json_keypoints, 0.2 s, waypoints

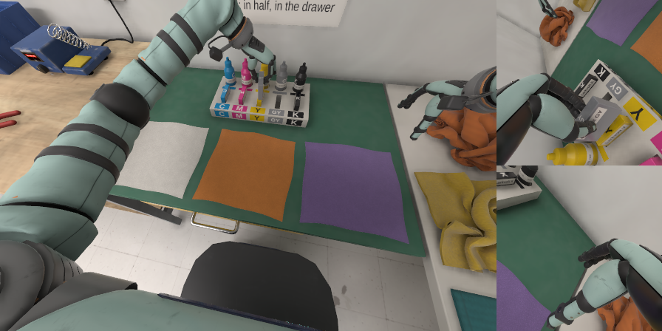R 520 -291 941, 0 0 -100, 100 0 0, 81, tips 13 -8 104, 18 86 105, 3 86 106. L 647 63 922, 16 0 -99, -2 100 0, 10, tips 13 -26 104, 17 -49 105, 3 -48 105. Base. Head 10 48. Camera 197 13 1242, 45 12 -89, 17 -98 -4
{"right": {"points": [519.8, -290.9, 1061.4, 469.5, -291.4, 941.5, 570.1, -291.4, 941.4], "thumb": [13.2, -7.7, 104.1], "index": [17.8, 86.3, 105.2], "middle": [3.2, 86.1, 105.5]}, "left": {"points": [628.4, 62.0, 1040.9, 647.1, 77.7, 922.5, 647.7, 47.5, 922.4], "thumb": [13.3, -25.5, 104.3], "index": [17.0, -48.6, 105.0], "middle": [3.4, -48.1, 105.2]}, "base": [0.0, 0.0, 0.000], "head": [0.174, 0.839]}

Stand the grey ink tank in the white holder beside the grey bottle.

{"right": {"points": [519.7, -291.1, 1061.4, 469.4, -291.7, 941.5, 569.8, -291.6, 941.4], "thumb": [13.2, -7.7, 104.5], "index": [17.7, 86.4, 105.5], "middle": [3.3, 86.4, 105.5]}, "left": {"points": [635.1, 26.0, 1030.3, 654.2, 35.8, 911.8, 653.7, 15.9, 911.8], "thumb": [13.9, -38.3, 100.6], "index": [16.8, -40.5, 101.9], "middle": [4.1, -43.6, 103.2]}}
